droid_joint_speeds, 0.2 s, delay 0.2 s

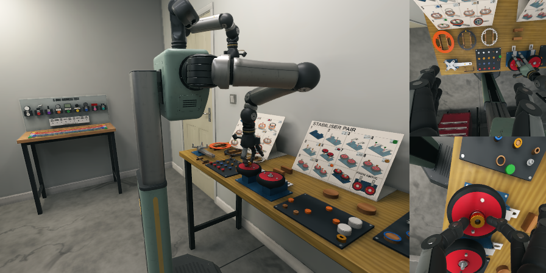R joints 87 27 -112 127 -72 -19 160, 354 -94 103, 5 3 -100, 88 48 5, 30, tips 0 -25 145, 23 101 131, 0 23 146, -23 99 133. L joints -19 146 51 110 -82 54 -120, 431 225 528, 0 0 -100, 0 -100 0, 126, tips 0 76 145, 23 -74 147, 0 -74 147, -23 -74 147. Torso joints 870. Base. Camera -208 -980 495, 34 91 -24, 93 -36 -3

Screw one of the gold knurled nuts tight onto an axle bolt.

[0.14, 0.02, -0.15, 0.02, 0.21, 0.07, -1.88, 0.76, 0.000, 0.000, 0.000, 0.000, 0.000, 0.000, 0.000, 0.000, 0.000, 0.000, 0.000, 0.000, -0.01, -0.01, 0.00, 0.01, 0.01, -0.01, 0.01, 0.00, 0.000, 0.000, 0.000, 0.000, 0.000, 0.000, 0.000, 0.000, 0.000, 0.000, 0.000, 0.000, 0.005, 0.000, 0.000, 0.00]
